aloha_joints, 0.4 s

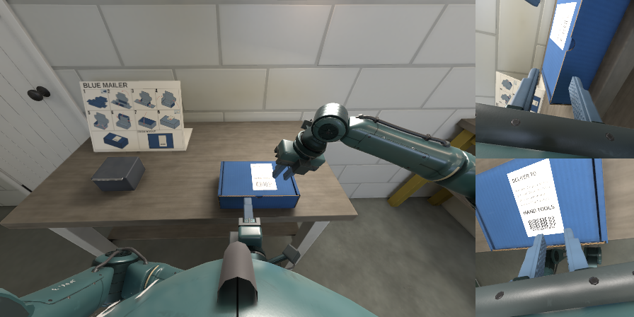R joints 71 47 -71 115 78 -81 65, 444 -129 975, 18 27 -95, 2 -96 -27, 25. L joints 30 10 -94 119 -51 -105 -11, 351 -27 940, 98 -1 -21, -21 -3 -98, 42. Torso joints 417. Base. Head 0 43. Camera 112 0 1350, 73 0 -68, 0 -100 0
[0.526, 0.178, -1.640, 2.084, -0.884, -1.830, -0.186, 0.39, 1.236, 0.827, -1.234, 2.011, 1.354, -1.419, 1.136, 0.23, 0.417, 0.000, 0.000, 0.000, -0.001, 0.750]

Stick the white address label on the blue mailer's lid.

[0.526, 0.178, -1.640, 2.084, -0.884, -1.830, -0.186, 0.40, 1.259, 1.112, -1.158, 2.079, 1.533, -1.424, 0.939, 0.40, 0.417, 0.000, 0.000, 0.000, 0.000, 0.750]
